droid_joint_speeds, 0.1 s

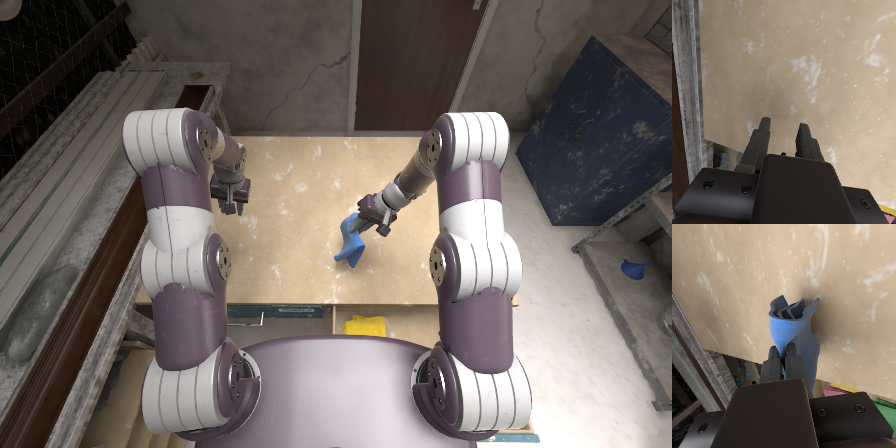R joints -2 55 -8 108 58 39 -48, 480 -58 961, 1 53 -85, -1 -85 -53, 10. L joints 7 59 -22 104 155 -36 -167, 530 301 990, 6 26 -96, 1 -97 -26, 35. Torso joints 785. Base. Head 0 55. Camera 16 1 1650, 57 0 -82, 0 -100 0

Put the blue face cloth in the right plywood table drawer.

[0.15, -0.19, 0.12, 0.31, 0.10, -0.05, -0.36, 0.94, 0.00, 0.01, 0.00, -0.01, 0.00, 0.00, 0.00, 0.63, 0.000, 0.000, 0.000, 0.00, 0.00, 0.00]
